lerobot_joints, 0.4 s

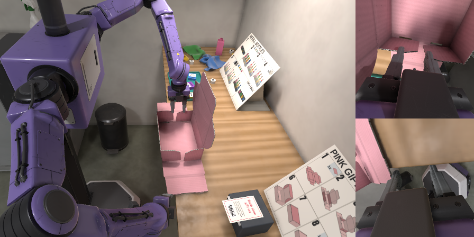R joints 94 76 33 108 -21 -18 -25, 391 -284 823, 28 60 -75, -5 -77 -64, 60. L joints 119 25 36 112 -65 -51 -3, 449 141 932, 6 0 -100, -100 -5 -6, 43. Torso joints 845. Base. Camera 341 -711 1632, 10 74 -66, 100 -6 7
{"right_j1.pos": 94.0, "right_j2.pos": 76.0, "right_j3.pos": 33.2, "right_j4.pos": 107.8, "right_j5.pos": -20.6, "right_j6.pos": -18.0, "right_j7.pos": -25.3, "right_grip.pos": 63, "left_j1.pos": 119.1, "left_j2.pos": 25.1, "left_j3.pos": 36.0, "left_j4.pos": 111.8, "left_j5.pos": -65.4, "left_j6.pos": -51.1, "left_j7.pos": -2.9, "left_grip.pos": 45, "t1.pos": 845.2, "forward.pos": 0.0, "left.pos": 0.0, "turn_left.pos": 0.0}

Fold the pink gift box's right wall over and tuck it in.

{"right_j1.pos": 129.1, "right_j2.pos": 66.7, "right_j3.pos": 5.8, "right_j4.pos": 120.3, "right_j5.pos": -36.3, "right_j6.pos": -14.1, "right_j7.pos": -1.4, "right_grip.pos": 64, "left_j1.pos": 118.2, "left_j2.pos": 25.0, "left_j3.pos": 35.9, "left_j4.pos": 111.1, "left_j5.pos": -65.4, "left_j6.pos": -50.9, "left_j7.pos": -3.4, "left_grip.pos": 46, "t1.pos": 844.9, "forward.pos": 0.0, "left.pos": 0.0, "turn_left.pos": 0.0}
